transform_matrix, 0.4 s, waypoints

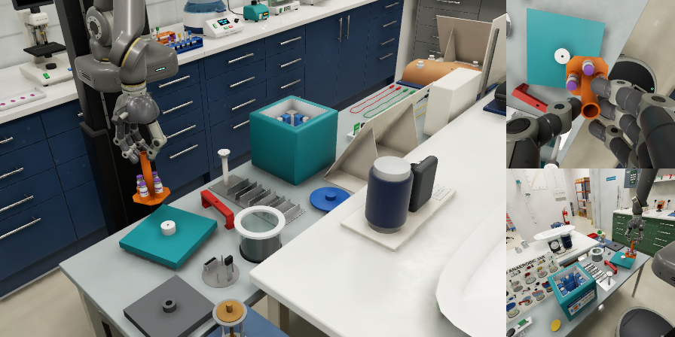R 432 -126 264, -4 -3 -100, -87 -49 5, 19, tips 0 -22 176, 30 8 176, 0 20 180, -30 9 176. Camera 1503 -563 868, -68 52 -52, 62 78 -4
matrix: 0.490 -0.871 -0.038 0.432 -0.872 -0.489 -0.025 -0.126 0.004 0.045 -0.999 0.264; gripper: 0.019; thumb: 0.000 -0.022 0.176; index: 0.030 0.008 0.176; middle: 0.000 0.020 0.180; ring: -0.030 0.009 0.176

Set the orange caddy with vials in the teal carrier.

matrix: 0.648 -0.761 -0.034 0.432 -0.762 -0.647 -0.030 -0.032 0.001 0.045 -0.999 0.291; gripper: 0.004; thumb: 0.000 -0.012 0.173; index: 0.030 0.007 0.176; middle: 0.000 0.005 0.174; ring: -0.030 0.007 0.176
